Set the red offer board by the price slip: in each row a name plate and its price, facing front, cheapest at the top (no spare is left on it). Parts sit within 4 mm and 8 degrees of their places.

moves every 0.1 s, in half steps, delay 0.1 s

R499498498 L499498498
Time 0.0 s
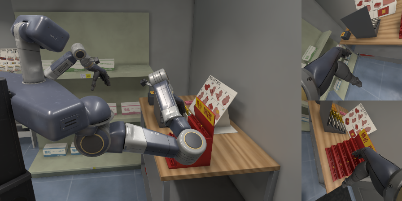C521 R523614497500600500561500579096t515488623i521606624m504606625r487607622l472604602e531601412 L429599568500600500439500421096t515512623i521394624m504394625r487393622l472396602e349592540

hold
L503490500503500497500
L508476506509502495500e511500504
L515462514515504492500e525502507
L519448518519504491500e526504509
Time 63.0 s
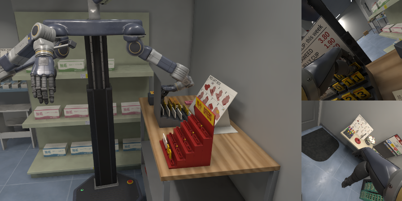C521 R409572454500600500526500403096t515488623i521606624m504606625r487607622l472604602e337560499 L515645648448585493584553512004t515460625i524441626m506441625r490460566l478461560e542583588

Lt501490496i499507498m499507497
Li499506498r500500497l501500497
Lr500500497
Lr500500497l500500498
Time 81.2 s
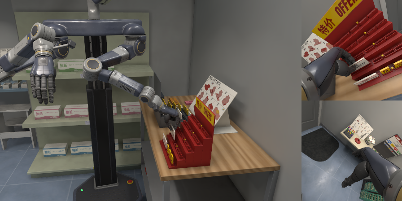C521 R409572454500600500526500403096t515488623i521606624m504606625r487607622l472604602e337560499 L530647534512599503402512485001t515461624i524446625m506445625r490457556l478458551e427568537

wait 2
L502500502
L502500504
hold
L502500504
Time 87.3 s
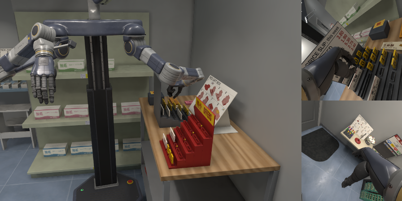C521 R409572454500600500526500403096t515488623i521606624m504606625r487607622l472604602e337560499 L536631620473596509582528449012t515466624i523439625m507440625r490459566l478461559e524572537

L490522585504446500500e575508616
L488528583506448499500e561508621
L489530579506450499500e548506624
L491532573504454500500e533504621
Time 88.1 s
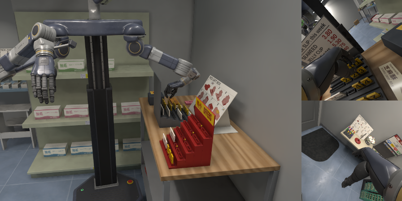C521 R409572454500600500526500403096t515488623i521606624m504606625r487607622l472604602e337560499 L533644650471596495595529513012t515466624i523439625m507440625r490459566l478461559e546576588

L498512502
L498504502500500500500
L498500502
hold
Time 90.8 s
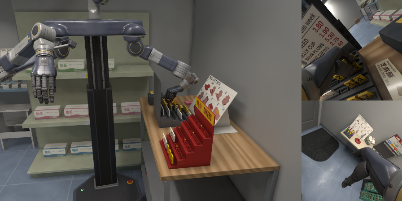C521 R409572454500600500526500403096t515488623i521606624m504606625r487607622l472604602e337560499 L533652650471596496595529513003t515463624i524444625m507444625r490459566l478461559e544580591

Lt500497499i500501499m500501499
Lt501492497i499502498m499503498r500500498l501500498
Lt501487496i499503498m499506498r500500497
Lm499505498l501500497
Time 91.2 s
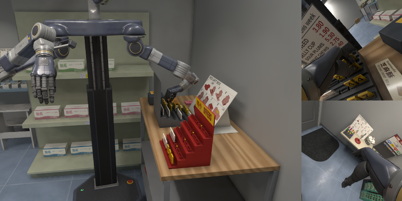C521 R409572454500600500526500403096t515488623i521606624m504606625r487607622l472604602e337560499 L533652650471596496595529513002t515462624i524445625m506445625r490459565l479460558e544580591

Li499505499r500500497
Li499505498r500500497l501500498
L498496502t501490497l500500498
L498480500500502500500r500500497l500500498
L498462498500506500500e508482475
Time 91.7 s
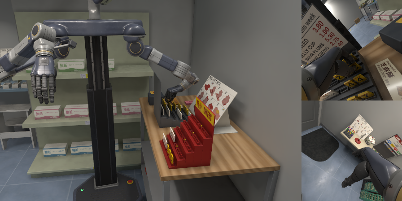C521 R409572454500600500526500403096t515488623i521606624m504606625r487607622l472604602e337560499 L533652650471596495595529513001t515461624i524445625m506445625r490460561l479460555e544580591

L499448492500518500500r500499497l500499498e507480449
L499442484500530502500e501486424
L497438472500542502500e489492399
L498440462500550502500r500499498l500499498e473496382
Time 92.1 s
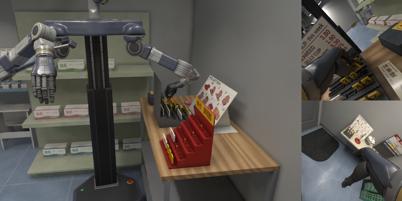C521 R409572454500600500526500403096t515488623i521606624m504606625r487607622l472604602e337560499 L533641648471596499596529501001t515461624i524445625m506445625r490459558l478459553e545576580

L501452448500554502500e456498376
L504464435498554502500e440500375
L505478425498554500500t501490496m500505498r500498499e422500377
L508488415498554500500e407500384
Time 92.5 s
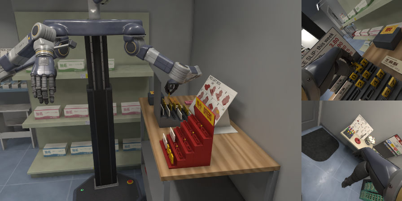C521 R409572454500600500526500403096t515488623i521606624m504606625r487607622l472604602e337560499 L534630635473595512586530459001t515461624i524445625m506445625r490458556l478459551e532576547

L509494407496554500500e394498395
L509498403496554500500e385496408
L509502399496554502500e378492423
L510502397496554502500e374490437
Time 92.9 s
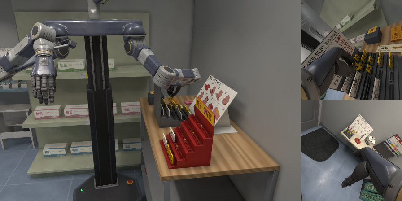C521 R409572454500600500526500403096t515488623i521606624m504606625r487607622l472604602e337560499 L536629615479596520562528427001t515461624i524445625m506446625r490457556l478459551e507575527

L509500397496554500500e373488454
L507500397496554502500e376486465
L505500397496554502500e382484479
L505498397496554502500e387486490
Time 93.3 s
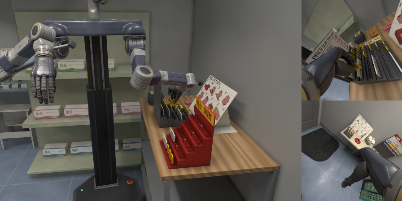C521 R409572454500600500526500403096t515488623i521606624m504606625r487607622l472604602e337560499 L538630594486596524532527409001t515461624i524445625m506446625r490457556l478459551e486573520

L502498395498554502500e396488502
L500498396498554502500e400484507
L498498396496556500500e409486514
L496498394494556501500e417490520
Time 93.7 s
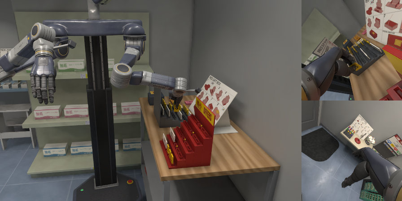C521 R409572454500600500526500403096t515488623i521606624m504606625r487607622l472604602e337560499 L539629571496596527492526404001t515461624i524445625m506446625r490457556l478459551e463570520

L494498392494554503500e428492523
L492498392494554503500e436490524
L490500396492554501500e444490523
L489504401492554503500e452492523
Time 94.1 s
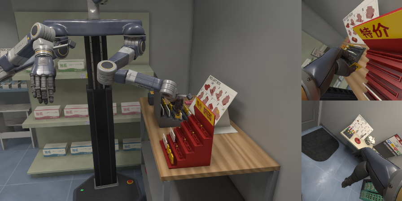C521 R409572454500600500526500403096t515488623i521606624m504606625r487607622l472604602e337560499 L538629547505597523453523415001t515461624i524445625m506446625r490457556l478459551e446568524

L489508407492554503500e460496522
L488514413490554503500e466496521
L489522427492554503500e470500521
L490530441492554503500e476504518
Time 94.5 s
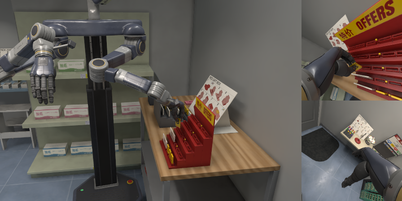C521 R409572454500600500526500403096t515488623i521606624m504606625r487607622l472604602e337560499 L535631525511598514422517440001t515461624i524445625m506446625r490457556l478459551e437566529

L492540461492550505500e481506516
L494542476494544503500e489504511
L497542488496536502500
L499540494496526502500
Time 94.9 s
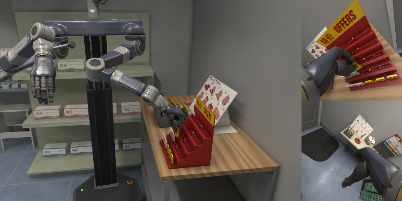C521 R409572454500600500526500403096t515488623i521606624m504606625r487607622l472604602e337560499 L533639515512599505405513472001t515461624i524445625m506446625r490457556l478459551e432567533

L500532500496514500500
L500524502498506500500
L500514502
hold
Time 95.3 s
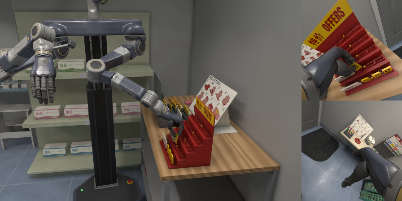C521 R409572454500600500526500403096t515488623i521606624m504606625r487607622l472604602e337560499 L533646513512599502402512485001t515461624i524445625m506446625r490457556l478459551e433569533

hold
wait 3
L502500504
L504500504
hold
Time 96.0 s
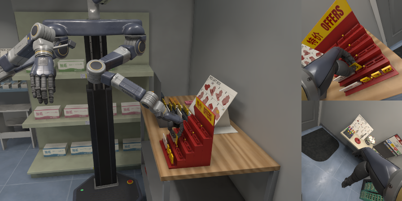C521 R409572454500600500526500403096t515488623i521606624m504606625r487607622l472604602e337560499 L533647513511599502402512485001t515461624i524445625m506446625r490457556l478459551e433569533

hold
hold
L500504502506502497500
L500508502510502495500
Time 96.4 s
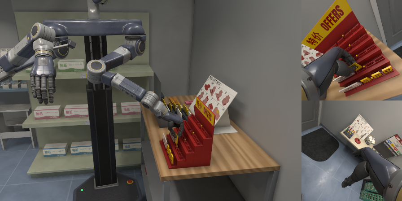C521 R409572454500600500526500403096t515488623i521606624m504606625r487607622l472604602e337560499 L534647514512599502402512485001t515461624i524445625m506446625r490457556l478459551e433569533

L500512502508502495500
L500518502
L500522504
L500520502e506510499
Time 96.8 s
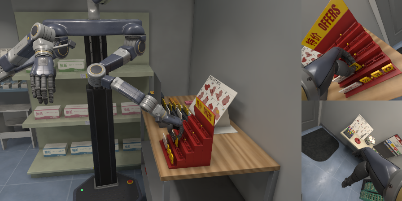C521 R409572454500600500526500403096t515488623i521606624m504606625r487607622l472604602e337560499 L533650514514599507402515487001t515461624i524445625m506446625r490457556l478459551e433574536

L502512502
L502504502
hold
hold
